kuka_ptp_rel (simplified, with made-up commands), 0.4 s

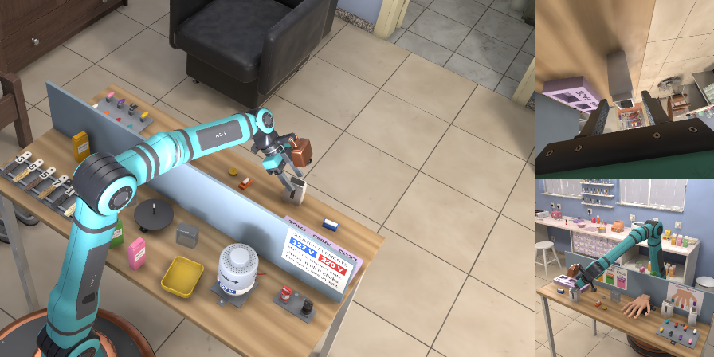R joints 11 12 97 -46 64 90, 769 -287 92, 9 -67 -73, 99 12 0, 58. Base. Camera -483 -758 1583, 61 27 -75, 53 -84 13

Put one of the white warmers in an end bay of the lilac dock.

PTP_REL {A1 0.36, A2 0.39, A3 0.54, A4 -0.37, A5 -0.90, A6 0.51}
